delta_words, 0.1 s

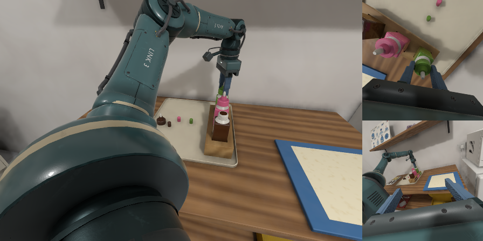R 404 138 -188, -12 7 99, 99 7 12, 110. L 168 254 600, 0 100 1, -11 -1 99, 39. Base. Head 61 34. Camera 404, 0 56 83, 100 0 0

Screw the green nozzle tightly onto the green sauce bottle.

R right 0 L right 1 down 2 cw 30 close 4 B500500500
